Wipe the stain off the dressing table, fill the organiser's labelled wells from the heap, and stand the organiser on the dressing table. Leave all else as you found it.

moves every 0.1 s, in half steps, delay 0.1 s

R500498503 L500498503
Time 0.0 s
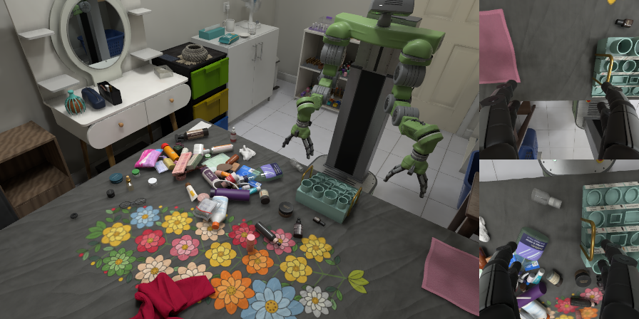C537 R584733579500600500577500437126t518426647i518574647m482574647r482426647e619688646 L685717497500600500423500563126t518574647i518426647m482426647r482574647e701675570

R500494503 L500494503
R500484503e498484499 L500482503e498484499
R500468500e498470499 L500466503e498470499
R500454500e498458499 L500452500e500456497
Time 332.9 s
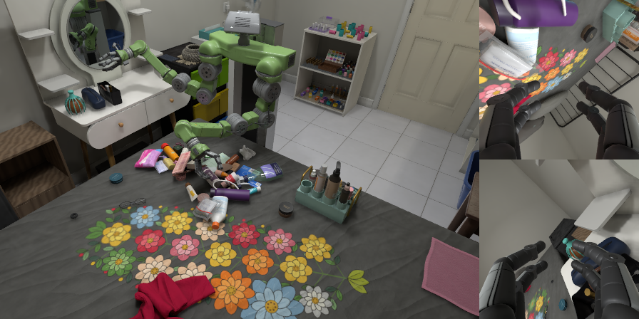C537 R313670683427517433463572559040t518472647i518528646m482528647r482472647e418704705 L478733530560554441576439522059t519538646i518462647m482462646r482538646e505716606

hold
hold
R504496501 L490504512508508499500
L471512525518518497500
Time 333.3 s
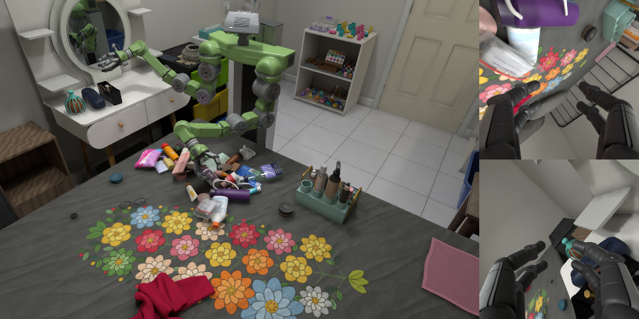C537 R312671683427517433463572559040t518472647i518528646m482528647r482472647e418704705 L478734529560554441576439522059t519538646i518462647m482462646r482538646e504715606

L451520543528530495500
L437526557535540493500
L428528568540548489500
L424530572543550489500
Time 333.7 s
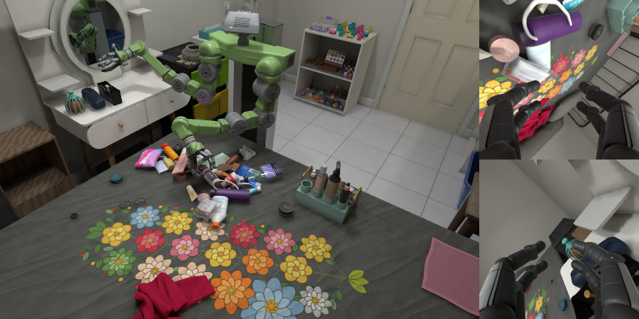C537 R312671683427517433463572559040t518472647i518528646m482528647r482472647e418704705 L468738537551562440575434495059t519538646i518462647m482462646r482538646e503715610

L423528577542552491500
L425528578539554491500
L426526582539556491500
L429526582537554490500
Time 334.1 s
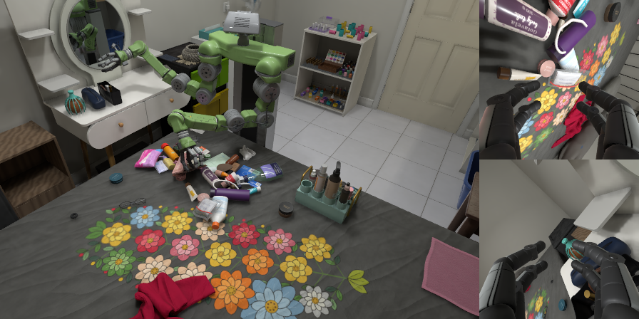C537 R312671683427517433463572559040t518472647i518528646m482528647r482472647e418704705 L451744553534575444559436450059t519538646i518462647m482462646r482538646e501713614

L431524583536556491500
L433522587535556490500
L434520588533556491500
L436520590532558493500
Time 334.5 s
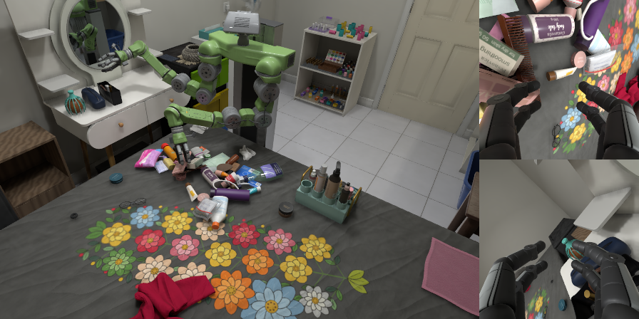C537 R312671683427517433463572559040t518472647i518528646m482528647r482472647e418704705 L436750572520586454526450418059t519538646i518462647m482462646r482538646e497712619

L439518592531560494500
L440516593531558494500
Re500498500 L443516593529558496500e472502515
L446514596529560496500
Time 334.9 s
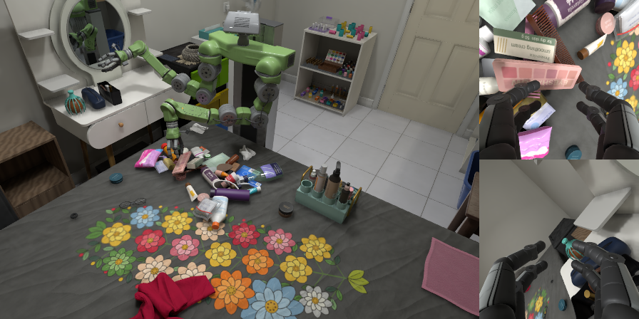C537 R312671683427517433463572559040t518472647i518528646m482528647r482472647e418704705 L422754591509594468485469406059t519538646i518462647m482462646r482538646e492710623

L449512598528562497500
L448510600528562497500
L453512597527558499500
L459508590526554501500
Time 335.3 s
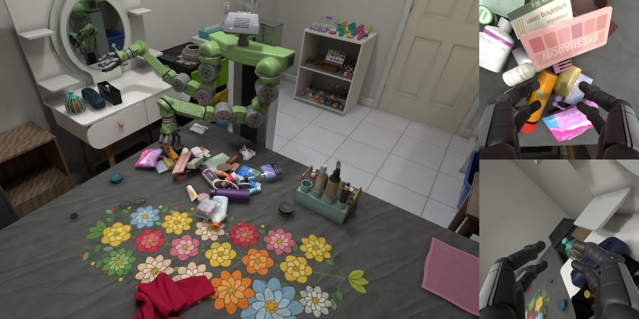C537 R312671683427517433463572559040t518472647i518528646m482528647r482472647e418703705 L411758612503599485445489418059t519538646i518462647m482462646r482538646e485710627

L468506572520544501500
L479502550514532502500
L491500526509516502500
hold
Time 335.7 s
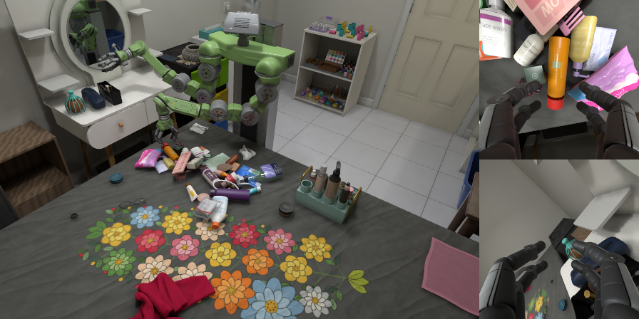C537 R312671683427517433463572559040t518472647i518528646m482528647r482472647e418703705 L404759629501600499421500439059t519538646i518462647m482462646r482538646e480708630

L503500500
hold
hold
hold
